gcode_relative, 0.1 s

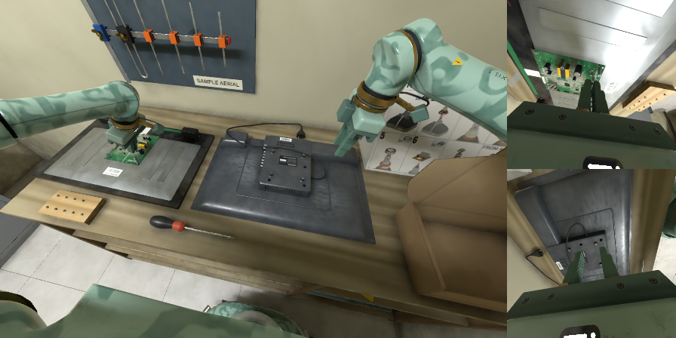R 544 -132 929, 0 10 -99, -100 0 0, 30. L 526 498 809, 1 39 -92, -100 3 1, 4. Base. Head 11 53. Camera 185 15 1261, 59 12 -80, 20 -98 0

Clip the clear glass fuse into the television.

T2 G91 G1 X0.4 Y11.1 Z-10.4 A0.0 B0.0 C0.0 S4.4
